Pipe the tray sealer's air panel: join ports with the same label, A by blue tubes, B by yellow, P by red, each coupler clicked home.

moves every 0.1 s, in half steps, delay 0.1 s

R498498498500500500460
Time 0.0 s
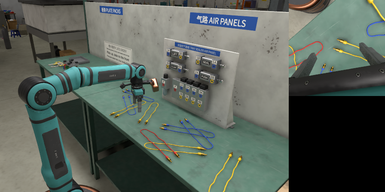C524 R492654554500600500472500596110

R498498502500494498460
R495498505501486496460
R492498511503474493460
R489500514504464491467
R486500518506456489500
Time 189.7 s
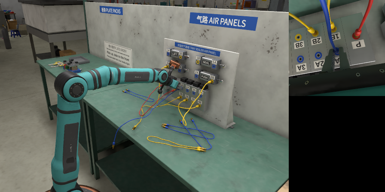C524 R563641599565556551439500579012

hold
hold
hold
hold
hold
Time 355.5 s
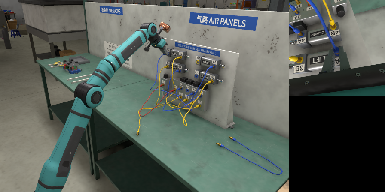C524 R540589627554573542439500579013

R496500497
R489496492
R484494487
R481494484
R477494481
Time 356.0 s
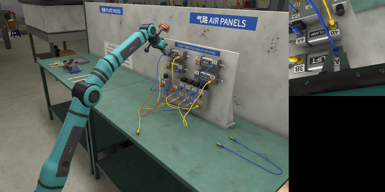C524 R540589627556571544439500579013

R477496481500500498500
R477498481503500494500
R484500487505500493500
R495502495
R502502500
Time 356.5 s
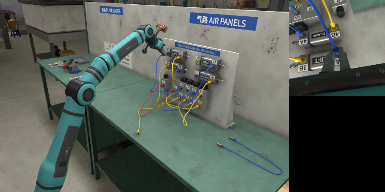C524 R537589625558568545439500579013

R506498503
R507496503
R509494504
R511496506
R511496506
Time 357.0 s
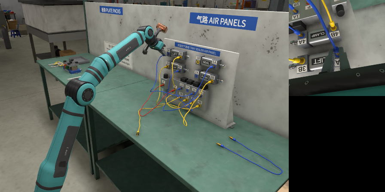C524 R539589626558567545439500579013

R511498506
R513500509
R516502511
R521502516
R521504516
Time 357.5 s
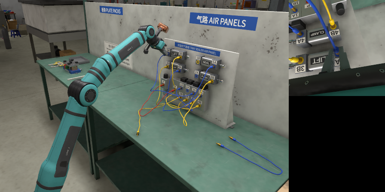C524 R540589627558569545439500579013

R523504519
R523506517
R521506516
hold
hold
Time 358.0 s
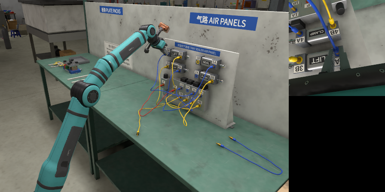C524 R541589628557569544439500579013

hold
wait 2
R506502503
R496498497
R495498495
hold
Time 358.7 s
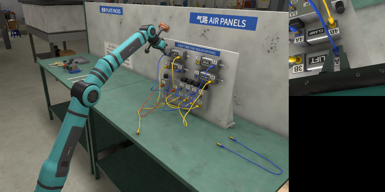C524 R541589628558568545439500579013

R495498495
hold
hold
R495498495500500500515
hold
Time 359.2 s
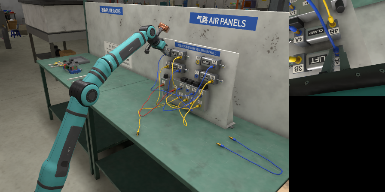C524 R541589628558567545439500579013

hold
hold
R497494495
R486482487
R471462472
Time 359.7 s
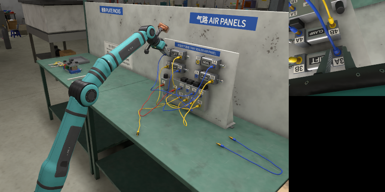C524 R540589627558568545439500579028

R457438445
R454420420
R473420393
R499430378
R527448369500496500500
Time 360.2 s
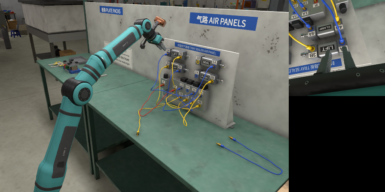C524 R534576612558567545439500579028

R546462366500490500500
R560472369500482500500
R569482371500476500500
R577488374502474498500
R580492377502472498500
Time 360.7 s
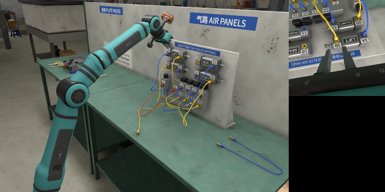C524 R548571584552567553428500570028

R582494379502472498500
R584494380502472498500
R584496380502472498500
R584496380502472498500
R582496377502472498500
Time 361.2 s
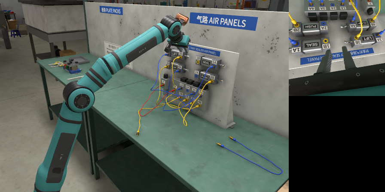C524 R564570563542566562417500556028

R582498379502472498500
R582498379502472498500
R582502379502472498500
R582510379500470500500
R579520383500472500500
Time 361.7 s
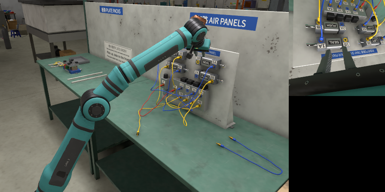C524 R581571539530565570408500539028

R570528397500474500500
R557534413502478500500
R549536426502480500500
R547552425502478500500
R552572420502476500500
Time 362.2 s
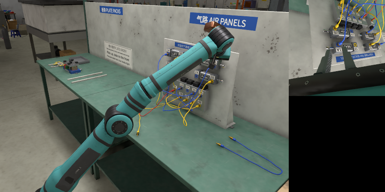C524 R594577521518564575403500523028

R552594418502474500500
R547606421502472500500
R537618434502472500500
R531628443502470500500
R525636454500472500500
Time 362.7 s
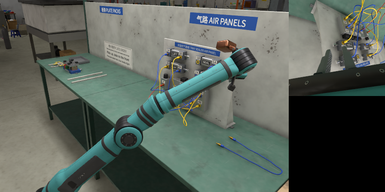C524 R604598506503562578400500504028

R520640461500472500500
R517644466500472500500
R512642468502472500500
R512644470502472500500
R511644474502472500500
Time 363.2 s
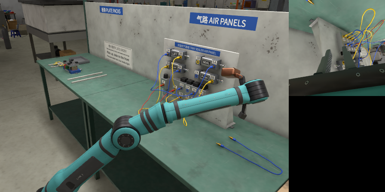C524 R608627499488561578401500485028

R508644477500470500500
R506646479500470502500
R501646482500470502500
R498644487500472502500
R493626497500474500500
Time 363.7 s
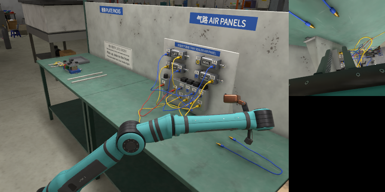C524 R610657494472560575406500465028

R489602502500478500500
R489566506
R491534504500492500500
hold
hold
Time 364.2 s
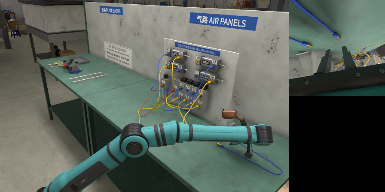C524 R609671495465560572410500456028

hold
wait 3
R497496506
hold
hold
hold
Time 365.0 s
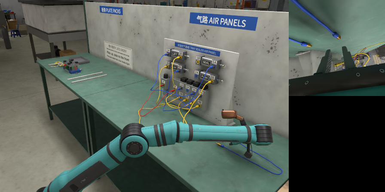C524 R609671495465560572410500456028

hold
R493510507500498500500
R490524510
R485540515500496500500
R485548515500494502500
R486544512
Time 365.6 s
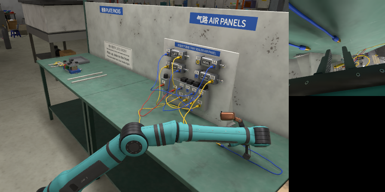C524 R607676497463560571411500454028

R490538508500496500500
R493524505
R495514503500498500500
hold
hold
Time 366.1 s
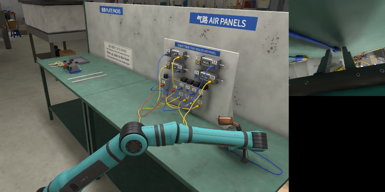C524 R606682498462560570412500452028

hold
R498498500498500500472
hold
hold
hold
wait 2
